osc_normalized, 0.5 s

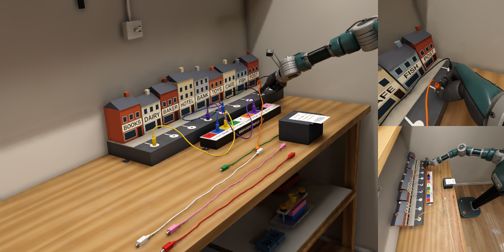R 788 -435 73, 71 14 -69, 21 -98 2, 0, tips 15 37 125, 16 57 127, 7 45 62, -11 43 56, -22 42 51. Base. Camera -161 1148 550, 62 -71 -32, -77 -64 -8

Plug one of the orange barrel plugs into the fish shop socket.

[-0.001, 0.009, -0.053, 0.000, 0.000, 0.000, 1.00, 0.000, 0.000, 0.000, 0.000, 0.000, 0.000, 0.000, 0.000, 0.000, 0.000, 0.000, 0.000, 0.000, 0.000, 0.000, 0.000, 0.000, 0.000]
